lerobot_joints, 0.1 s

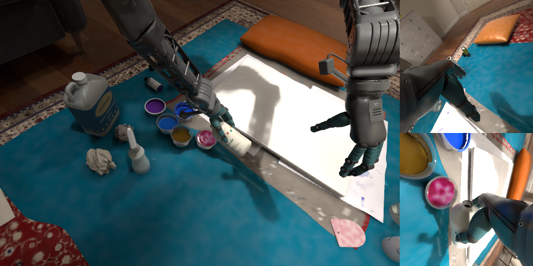R joints 22 21 -106 59 50 1 -112, 234 -43 125, 66 39 -65, -74 47 -47, 61, tips 18 10 125, 22 86 126, 4 86 126, -12 76 121. L joints 0 12 -36 97 -15 -61 43, 452 79 357, 0 0 -100, -100 0 0, 96, tips 15 12 123, 21 -106 124, 4 -106 125, -13 -107 122. Torso joints 31. Base. Camera 554 -308 711, -50 24 -83, 28 95 11
{"right_j1.pos": 22.0, "right_j2.pos": 21.0, "right_j3.pos": -106.0, "right_j4.pos": 59.0, "right_j5.pos": 50.4, "right_j6.pos": 0.6, "right_j7.pos": -111.8, "right_grip.pos": 64, "right_thumb_x.pos": 17.6, "right_thumb_y.pos": 9.6, "right_thumb_z.pos": 124.7, "right_index_x.pos": 21.6, "right_index_y.pos": 86.0, "right_index_z.pos": 125.5, "right_middle_x.pos": 4.2, "right_middle_y.pos": 86.1, "right_middle_z.pos": 125.7, "right_ring_x.pos": -12.3, "right_ring_y.pos": 76.3, "right_ring_z.pos": 120.8, "left_j1.pos": -0.2, "left_j2.pos": 12.3, "left_j3.pos": -36.1, "left_j4.pos": 97.3, "left_j5.pos": -14.5, "left_j6.pos": -61.1, "left_j7.pos": 43.2, "left_grip.pos": 100, "left_thumb_x.pos": 15.0, "left_thumb_y.pos": 12.0, "left_thumb_z.pos": 123.1, "left_index_x.pos": 21.1, "left_index_y.pos": -105.6, "left_index_z.pos": 124.2, "left_middle_x.pos": 4.0, "left_middle_y.pos": -106.2, "left_middle_z.pos": 125.3, "left_ring_x.pos": -12.6, "left_ring_y.pos": -106.9, "left_ring_z.pos": 121.5, "t1.pos": 31.2, "forward.pos": 0.0, "left.pos": 0.0, "turn_left.pos": 0.0}

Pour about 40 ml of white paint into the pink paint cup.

{"right_j1.pos": 23.7, "right_j2.pos": 22.4, "right_j3.pos": -104.5, "right_j4.pos": 64.2, "right_j5.pos": 51.6, "right_j6.pos": -9.7, "right_j7.pos": -110.3, "right_grip.pos": 48, "right_thumb_x.pos": 19.9, "right_thumb_y.pos": 61.7, "right_thumb_z.pos": 106.7, "right_index_x.pos": 20.5, "right_index_y.pos": 52.1, "right_index_z.pos": 118.5, "right_middle_x.pos": 4.3, "right_middle_y.pos": 65.7, "right_middle_z.pos": 121.4, "right_ring_x.pos": -12.1, "right_ring_y.pos": 72.0, "right_ring_z.pos": 120.4, "left_j1.pos": -0.1, "left_j2.pos": 12.3, "left_j3.pos": -36.1, "left_j4.pos": 97.2, "left_j5.pos": -14.5, "left_j6.pos": -61.0, "left_j7.pos": 43.1, "left_grip.pos": 100, "left_thumb_x.pos": 15.0, "left_thumb_y.pos": 12.0, "left_thumb_z.pos": 123.1, "left_index_x.pos": 21.1, "left_index_y.pos": -105.6, "left_index_z.pos": 124.2, "left_middle_x.pos": 4.0, "left_middle_y.pos": -106.2, "left_middle_z.pos": 125.3, "left_ring_x.pos": -12.6, "left_ring_y.pos": -106.9, "left_ring_z.pos": 121.5, "t1.pos": 31.3, "forward.pos": 0.0, "left.pos": 0.0, "turn_left.pos": 0.0}
